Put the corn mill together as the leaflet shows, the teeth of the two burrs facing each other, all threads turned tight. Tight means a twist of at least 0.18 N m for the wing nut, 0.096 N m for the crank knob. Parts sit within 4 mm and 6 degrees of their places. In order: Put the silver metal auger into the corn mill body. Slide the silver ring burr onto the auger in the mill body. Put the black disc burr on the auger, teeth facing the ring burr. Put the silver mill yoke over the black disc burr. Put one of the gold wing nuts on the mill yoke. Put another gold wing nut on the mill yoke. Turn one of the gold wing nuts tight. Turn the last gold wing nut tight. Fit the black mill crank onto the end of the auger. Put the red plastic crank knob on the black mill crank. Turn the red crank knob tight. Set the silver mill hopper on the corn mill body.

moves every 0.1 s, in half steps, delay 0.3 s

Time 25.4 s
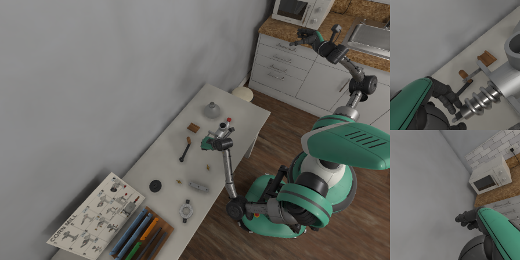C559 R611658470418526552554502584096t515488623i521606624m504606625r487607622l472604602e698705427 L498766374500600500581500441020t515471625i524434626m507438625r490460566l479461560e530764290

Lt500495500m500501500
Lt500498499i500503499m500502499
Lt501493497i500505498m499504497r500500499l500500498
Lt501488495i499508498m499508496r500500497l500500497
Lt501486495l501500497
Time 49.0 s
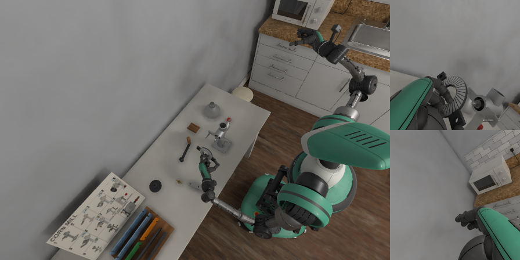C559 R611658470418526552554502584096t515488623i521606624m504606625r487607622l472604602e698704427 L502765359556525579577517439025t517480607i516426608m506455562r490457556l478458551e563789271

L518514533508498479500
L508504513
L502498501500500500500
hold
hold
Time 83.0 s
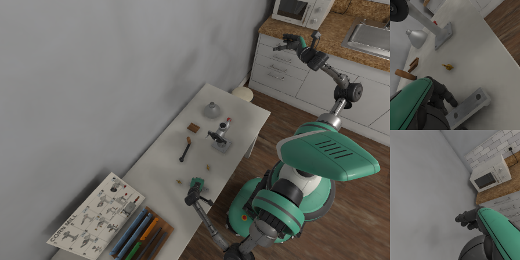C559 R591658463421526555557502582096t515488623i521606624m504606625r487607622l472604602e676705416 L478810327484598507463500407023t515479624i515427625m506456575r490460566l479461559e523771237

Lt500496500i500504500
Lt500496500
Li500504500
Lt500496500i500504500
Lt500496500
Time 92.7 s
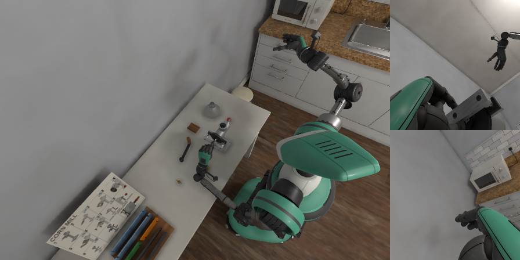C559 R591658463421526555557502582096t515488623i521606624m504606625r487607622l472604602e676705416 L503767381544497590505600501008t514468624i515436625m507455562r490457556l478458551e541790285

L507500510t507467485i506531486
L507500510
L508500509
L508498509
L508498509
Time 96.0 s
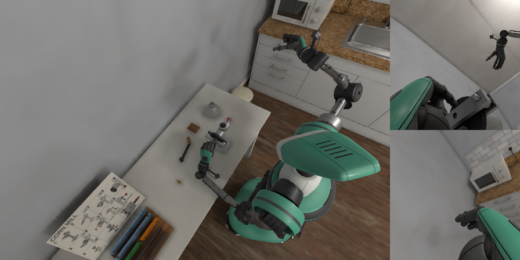C559 R591658463421526555557502582096t515488623i521606624m504606625r487607622l472604602e676705416 L505767384544497590505600501020t516478624i515429625m506456574r490460566l479461560e542790287

L465498447480498517500t500488497i501512496m500500498r500500498l500500498e464490444
L467498461472498524500t499500500i500501500m501500500r500500499l500500499
L465502464471496526500t501490498i501510498m500500499r500500498l500500499
L460504463469496525500t500504502i499494502m500500501r500500501l500500501
L457508463471496523500t500503501i499496501
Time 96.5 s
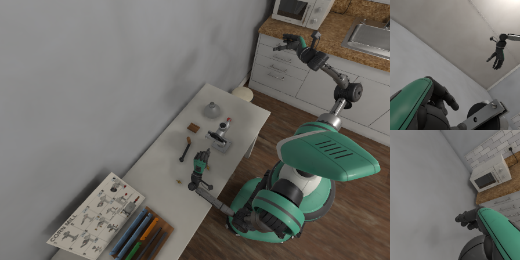C559 R591658463421526555557502582096t515488623i521606624m504606625r487607622l472604602e676705416 L496767368544503590501600496013t515473624i515434625m506456574r490460566l479461560e536790276

L453510463471496523500
L450512463471496526500
L449514465471498526500
L446518465471498526500
L445518467469496525500
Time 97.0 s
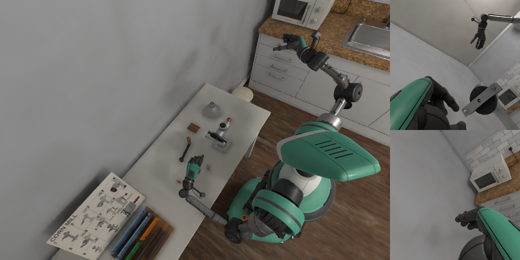C559 R591658463421526555557502582096t515488623i521606624m504606625r487607622l472604602e676705416 L485770358536537586479593469010t515471624i515436625m506456574r490460566l479461560e525784265

L444520468469496525500e457460473
L445522470469496525500e461460479
L445524470471496526500e465462484
L447524471471496526500
L449526475471496526500
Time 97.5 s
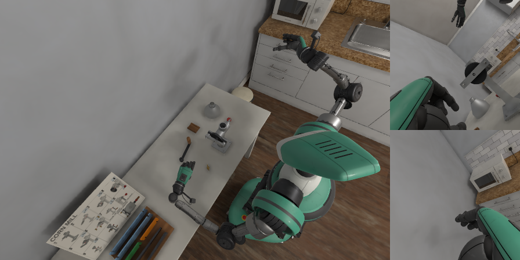C559 R591658463421526555557502582096t515488623i521606624m504606625r487607622l472604602e676705416 L470776350523564573461575447011t515471624i515435625m506456574r490460566l479461560e514775259

L454526478469496525500
L455528479469496525500
L460528483469496525500
L464528485471496526500
L470528490471496526500
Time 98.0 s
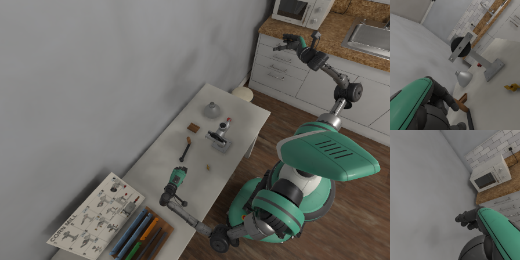C559 R591658463421526555557502582096t515488623i521606624m504606625r487607622l472604602e676705416 L456783342504583555448549430011t515471624i515435625m506456574r490460566l479461560e506766256

L473528493471496526500
L482530497471496526500
L489528502472498524500
L493518502481498516500
L497506500
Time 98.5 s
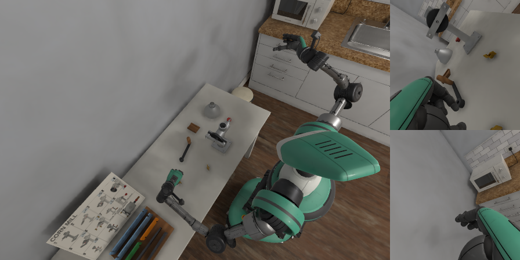C559 R591658463421526555557502582096t515488623i521606624m504606625r487607622l472604602e676705416 L447791338483593532443518420011t515471624i515435625m506456574r490460566l479461560e503761256

hold
L501500498500500500500
hold
L500508500
L499526502
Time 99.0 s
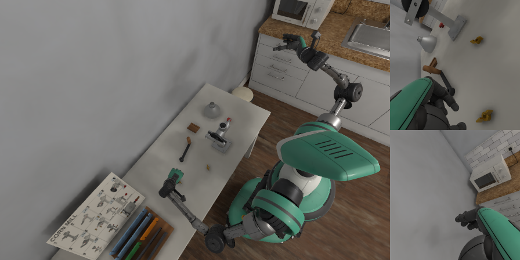C559 R591658463421526555557502582096t515488623i521606624m504606625r487607622l472604602e676705416 L444795338472594519443500418011t515471624i515435625m506456574r490460566l479461560e502760256

L497544500500498500500
L494558501
L493560500500498500500
L492552504
L493536502
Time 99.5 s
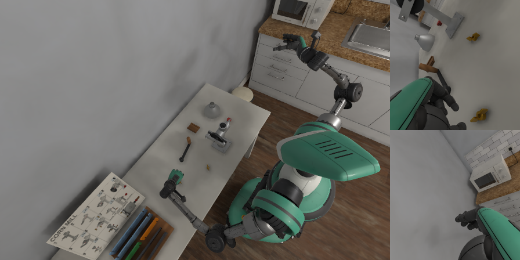C559 R591658463421526555557502582096t515488623i521606624m504606625r487607622l472604602e676705416 L444801338472594519444500417011t515471624i515435625m506456574r490460566l479461560e503761257

hold
hold
L500498500
hold
Lt500497500i500502500
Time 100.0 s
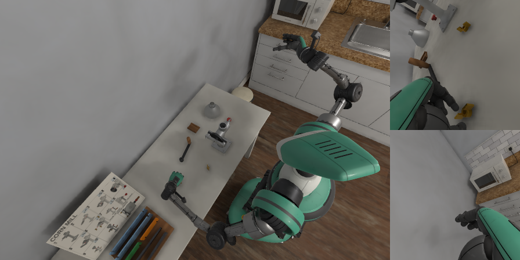C559 R591658463421526555557502582096t515488623i521606624m504606625r487607622l472604602e676705416 L443811338472594519444500417011t515471624i515435625m506456574r490460566l479461560e504764259

L499502502t500495500i500505500
L499504502t500495500
Lt500496500i501505500
L498502499t500496500i501505500
Lt500496500i501505500
L500500500t500496500i501505500
Lt499496500i500505500
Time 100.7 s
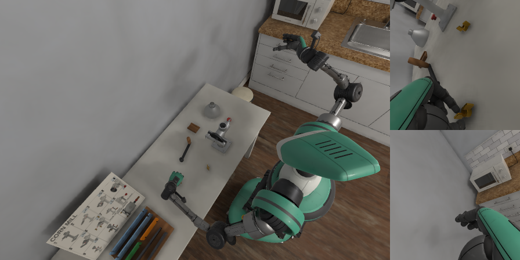C559 R591658463421526555557502582096t515488623i521606624m504606625r487607622l472604602e676705416 L442811338472594519444500417003t515467624i516440625m506456574r490460566l479461560e504764260

Lt499496500i500505500
Lt500498499i500503499
Lt501494498i501507497m500500499r500500498l500500499
Lt502490496i502510496m500500497r500500497l501500497
Lt502487495i501507496
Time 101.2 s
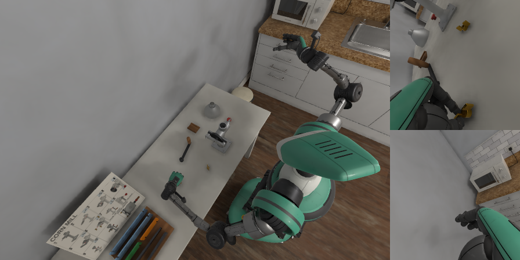C559 R591658463421526555557502582096t515488623i521606624m504606625r487607622l472604602e676705416 L442811338472594519444500417000t515462625i516446626m506456574r490460566l479461560e504764260

Li501506497m500500497r500500497l501499497
Lt502488496m500500497r500500497l501500497
Li502509496m500500497
Lt502491497i502510496m500500497r500500497l500500498
hold
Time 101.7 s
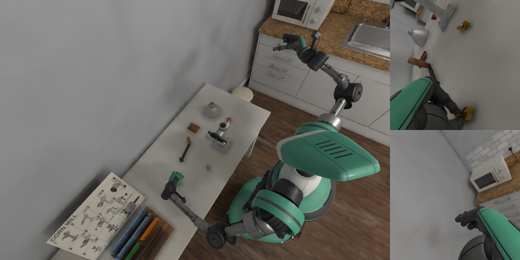C559 R591658463421526555557502582096t515488623i521606624m504606625r487607622l472604602e676705416 L442811338472594519444500417000t515462624i517448626m506456571r490460563l479461557e504764260

Lm500500497r500500497l500500498
L500496500
L500476500m500500497r499499498l500499498
L501452498501498498500
L503436500507498490500
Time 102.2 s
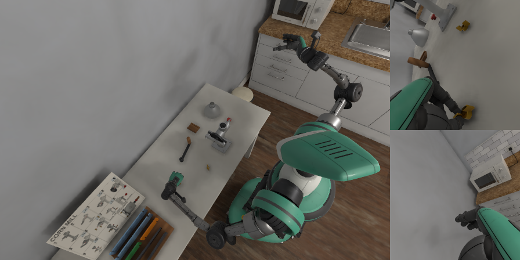C559 R591658463421526555557502582096t515488623i521606624m504606625r487607622l472604602e676705416 L442812338472594519444500417000t515461624i517447625m506456567r491460559l479461554e504764260

L506432502511496481500m500499498r500499499l500499499
L509436504516494472500
L512442504518492469500
L515450504519492467500r500498499l500499500
L516454502519490467500
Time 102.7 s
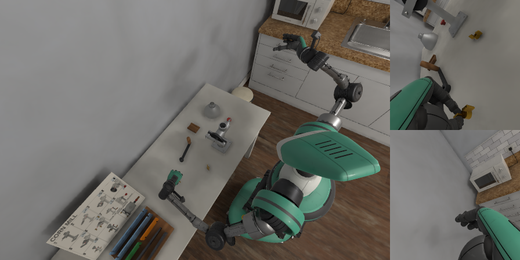C559 R591658463421526555557502582096t515488623i521606624m504606625r487607622l472604602e676705416 L443800339477595522446507416000t515461624i517447625m506456564r490459557l479459552e502762259

L518456503518490466500
L520458503518490466500e503502492
L522458504518488466500
L523460502518488466500
L526464505516488465500t503491497
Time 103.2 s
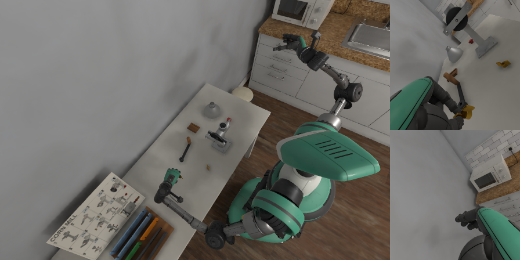C559 R591658463421526555557502582096t515488623i521606624m504606625r487607622l472604602e676705416 L447789340499594535457531415000t515461624i517447625m506455563r490457556l478458551e502762260

L528468506513486465500
L531470505513486465500
L531472505513486465500
L532474507511484466500
L534478511511484466500
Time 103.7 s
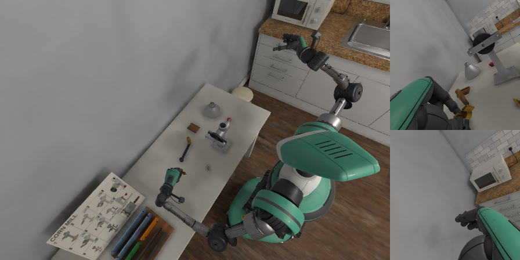C559 R591658463421526555557502582096t515488623i521606624m504606625r487607622l472604602e676705416 L455778341524584549481554418000t515461624i517447625m506455563r490457556l478458551e505765257

L536480512509484464500
L538482513509484464500
L538484516505482466500
L539488519503482465500
L539490521503482465500
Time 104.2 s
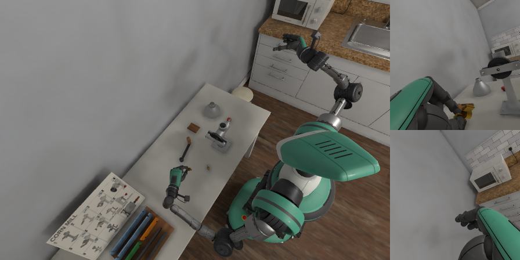C559 R591658463421526555557502582096t515488623i521606624m504606625r487607622l472604602e676705416 L464771344539569561510562422000t515461624i517447625m506455563r490457556l478458551e512770252

L538494523501482466500
L537496527498482466500
L536498532496480465500e519498474
L533500537495480466500e512492477
L530502540493482465500e503488480
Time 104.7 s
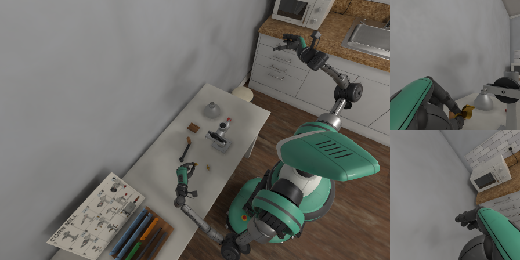C559 R591658463421526555557502582096t515488623i521606624m504606625r487607622l472604602e676705416 L474767349548554569540556428000t515461624i517447625m506455563r490457556l478458551e520775246

L528502546492482467500
L526504549489482467500
L522502554488482469500
L519504559487482468500
L515504564487482468500
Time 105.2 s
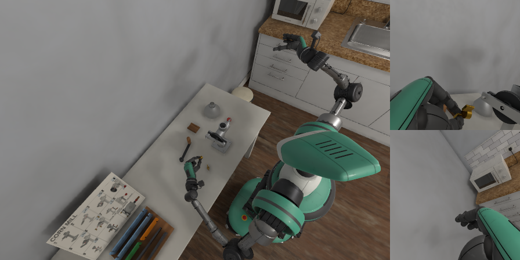C559 R591658463421526555557502582096t515488623i521606624m504606625r487607622l472604602e676705416 L482767359550544574566536434000t515461624i517447625m506455563r490457556l478458551e522773241

L512504568485482466500
L505506574482484467500
L501506576481484469500
L499502552487488480500
L499500522
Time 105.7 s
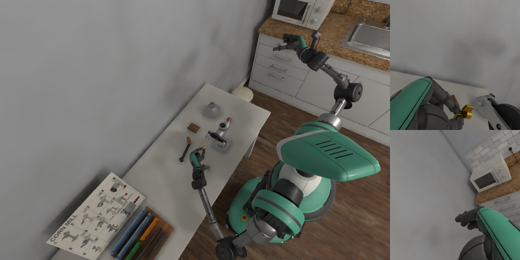C559 R591658463421526555557502582096t515488623i521606624m504606625r487607622l472604602e676704416 L487768374550539577581508442000t515461624i517447625m506455563r490457556l478458551e514769246

hold
L500498497500500500500
hold
L502500501
L505502504504498501500t504491497
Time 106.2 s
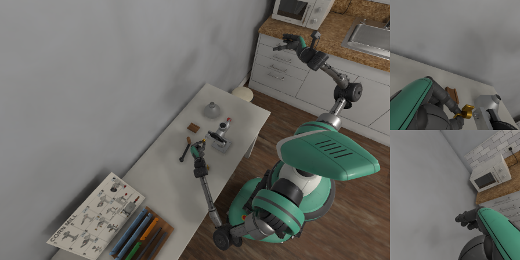C559 R591658463421526555557502582096t515488623i521606624m504606625r487607622l472604602e676705416 L487769384550540577586491449000t515461624i517447625m506455563r490457556l478458551e512773258

L508502506507496500500
L510500507507496500500
L511498508506496502500
L511500508
L508500509
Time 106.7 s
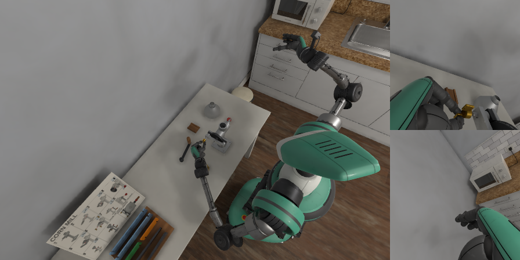C559 R591658463421526555557502582096t515488623i521606624m504606625r487607622l472604602e676705416 L488770385549538579586492450000t516461624i517447625m506455563r490457556l478458551e513774258

L507500510
L507498510
L500498497
hold
hold
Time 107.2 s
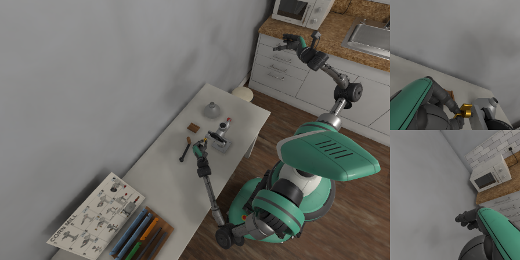C559 R591658463421526555557502582096t515488623i521606624m504606625r487607622l472604602e676705416 L490770387547536580587494451000t516461624i517447625m506455563r490457556l478458551e515776259

Lt501491497
hold
hold
L498500496
L496498495
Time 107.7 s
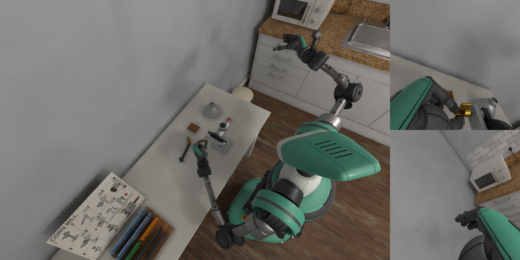C559 R591658463421526555557502582096t515488623i521606624m504606625r487607622l472604602e676705416 L490770387547536580587494451000t517461624i517447625m506455563r490457556l478458551e515776259

L495498494494504505500
L497498498486510509500
L496496499480512513500
L496496502483512513500
L497498500488508509500
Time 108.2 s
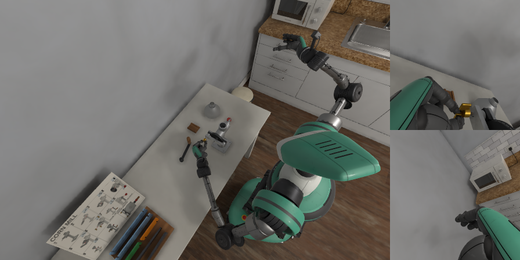C559 R591658463421526555557502582096t515488623i521606624m504606625r487607622l472604602e676705416 L489770386548538580587495451000t516461624i517447625m506455563r490457556l478458551e515775259

hold
hold
hold
L502498501
L504498505
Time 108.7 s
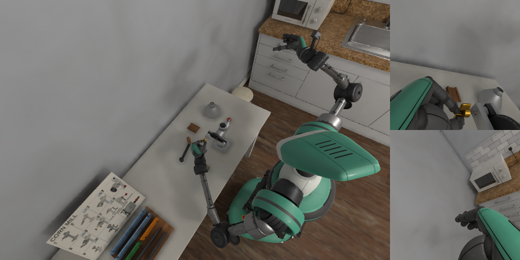C559 R591658463421526555557502582096t515488623i521606624m504606625r487607622l472604602e676705416 L489770386550550571583496444000t516461624i517447625m506455563r490457556l478458551e509771260

L507500508
L507500508
L507500508
L506498509
L506498509
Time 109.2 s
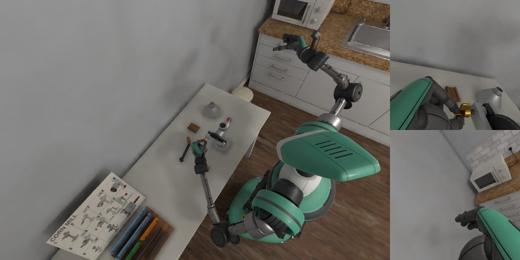C559 R591658463421526555557502582096t515488623i521606624m504606625r487607622l472604602e676705416 L489770386550550571583496444000t516461624i517447625m506455563r490457556l478458551e509771261

L506498509
L505498506
hold
L500500500
hold
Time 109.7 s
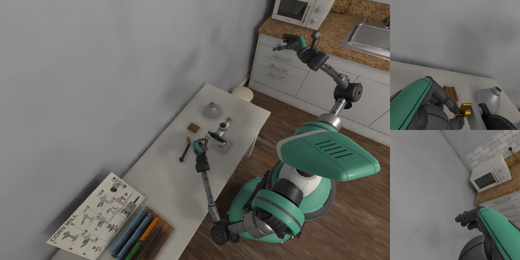C559 R591658463421526555557502582096t515488623i521606624m504606625r487607622l472604602e676705416 L491770389550550571583496445000t516461624i517447625m506455563r490457556l478458551e510772263

hold
hold
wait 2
L500498500507500510500
L500498500515500521500t500491497
L500498500520500527500
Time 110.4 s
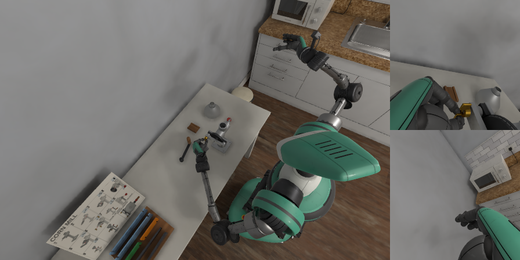C559 R591658463421526555557502582096t515488623i521606624m504606625r487607622l472604602e676705416 L491770388550550571583496445000t516461624i517447625m506455563r490457556l478458551e510772263

L500498500520498527500
L500498500520498527500
L500498500520500527500
L500498500520500527500
L500498500520500527500
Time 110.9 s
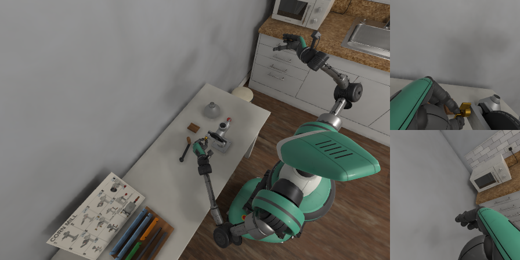C559 R591658463421526555557502582096t515488623i521606624m504606625r487607622l472604602e676705416 L490770389540549577582518446000t516461624i517447625m506455563r490457556l478458551e513774260

L500496500520500527500
L500496500519500529500
L500496500519500529500
L501496498518500526500
L501498498513500517500
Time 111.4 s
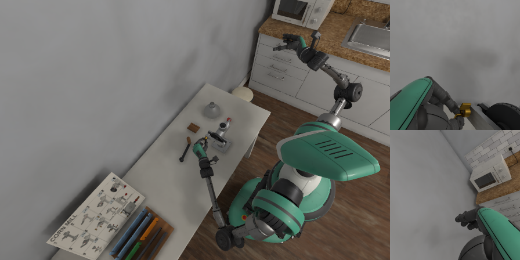C559 R591658463421526555557502582096t515488623i521606624m504606625r487607622l472604602e676705416 L490769389530543585574546451000t516461624i517447625m506455563r490457556l478458551e516775257

hold
hold
hold
Lt500495499i500505498
Lt500501500i500501500
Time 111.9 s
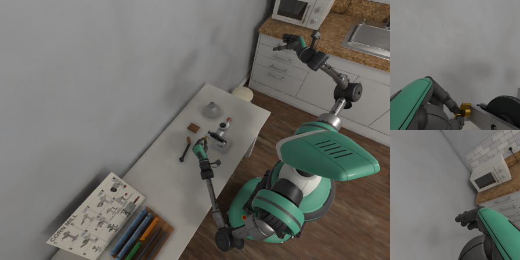C559 R591658463421526555557502582096t515488623i521606624m504606625r487607622l472604602e676705416 L489769390523538590566561457000t516461624i517447625m506455563r490457556l478458551e515774256

Li500499500
Lt500502500i500498500
Lt500502500i500498500
Lt500503500i500497500
Li500496500
Li500496500
hold
Li499498500m500501503r500501502l500501502
Lt500501500m500500504r500501504
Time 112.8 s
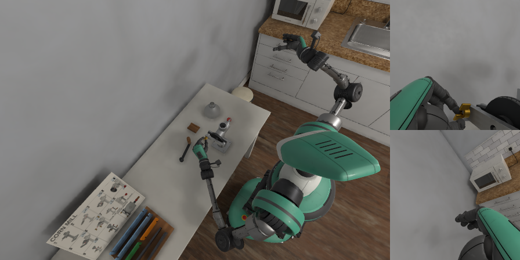C559 R591658463421526555557502582096t515488623i521606624m504606625r487607622l472604602e676705416 L489769389524538590566561457002t515466624i516443625m506455563r490457556l478458551e515774256

Li499499500m500501508r500503505l501502505
Lr500501506l500501503
Lt500501500m500499504
Lm500500502r500500504l501502503
Lm500500502
Lm500500502r500500502l501501503
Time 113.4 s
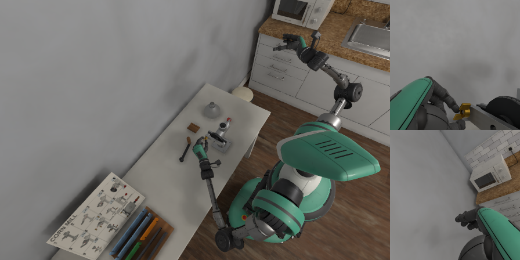C559 R591658463421526555557502582096t515488623i521606624m504606625r487607622l472604602e676705416 L489769389524538589566561457004t515467624i515439625m506456570r490460561l478460555e515774256

L500498503m500500502
Lm500500502
Ll500499501
hold
hold
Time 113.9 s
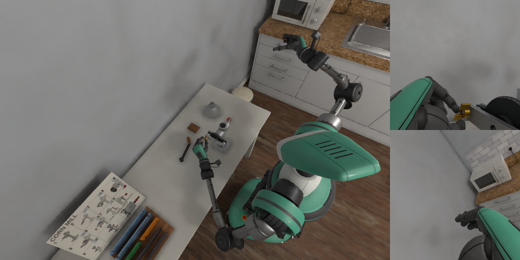C559 R591658463421526555557502582096t515488623i521606624m504606625r487607622l472604602e676705416 L489769390524538590566561457005t515468624i515439625m506456573r490459566l479461559e515774256

L487500480t500504500i500495500
L475500459500498497500
L471494441497494488500
L479488435492488477500
L484486434490486470500
L488488436488484469500
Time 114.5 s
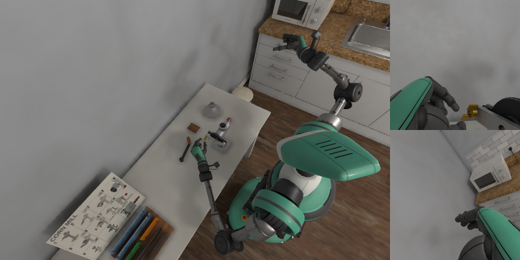C559 R591658463421526555557502582096t515488623i521606624m504606625r487607622l472604602e676705416 L486769385523538590568560457010t515471624i516435625m506456574r490459566l479461560e513772252

L488494442485482469500
L488500446485482469500
L488506449486480472500
L492512454485480474500
L497518458483478475500
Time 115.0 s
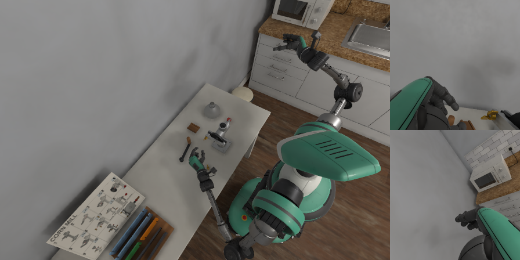C559 R591658463421526555557502582096t515488623i521606624m504606625r487607622l472604602e676705416 L482766369521542588585536462011t515471624i516435625m506456574r490459566l479461560e524775243

L500522463482478477500e532516501
L504530468481476479500e530516507
L507536473480476480500
L511540478477474483500
L517546483475474487500
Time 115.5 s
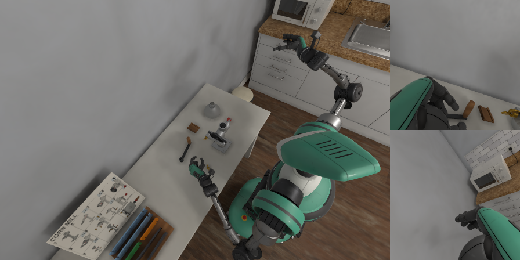C559 R591658463421526555557502582096t515488623i521606624m504606625r487607622l472604602e676705416 L480771358515550585596512476011t515471624i516435625m506456574r490459566l479461560e535780241

L525550486476474489500
L531552488474474491500
L538552493474476495500
L544554495471476499500
L548556496472476501500e534514525
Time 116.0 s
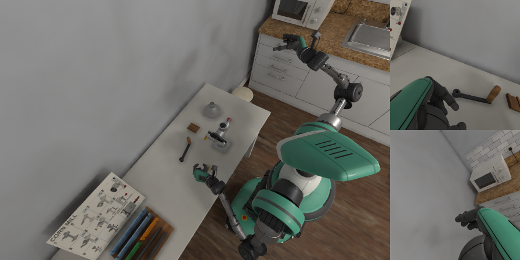C559 R591658463421526555557502582096t515488623i521606624m504606625r487607622l472604602e676705416 L484783352503565576600497498011t515471624i516434625m506456574r490459566l479461560e543785246

L550550497473478503500
L534532498482486501500
L514512498
hold
hold
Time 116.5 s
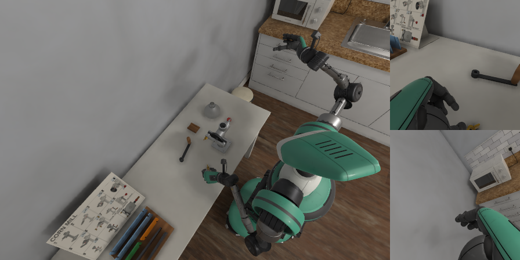C559 R591658463421526555557502582096t515488623i521606624m504606625r487607622l472604602e676704416 L495796350489581558598500518011t515471624i516434625m506456574r490459566l479461560e552789252

hold
L500514507500496500500
L499532514500494500500
L499550522500492500500
L496554522500492500500
